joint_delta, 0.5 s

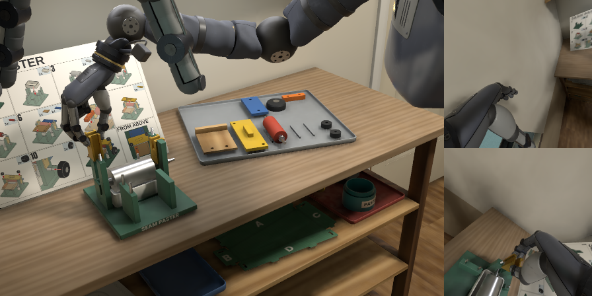R joints 45 17 -34 75 45 -69 -12, 652 -98 172, 0 3 -100, 78 63 2, 15, tips 15 31 124, 23 60 126, 6 61 125, -10 43 56, -22 42 51. L joints 10 83 36 112 88 -101 18, 397 464 514, 0 0 -100, -100 0 0, 96, tips 15 12 123, 21 -106 124, 4 -106 125, -13 -107 122, -28 -104 102. Torso joints 811. Base. Camera 282 738 619, 12 -87 -48, -99 -12 -4

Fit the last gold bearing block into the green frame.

R493498498492498513494486t502516495i499488496m500495498r500500500l500500500 L500499501500500499500500 B500500500
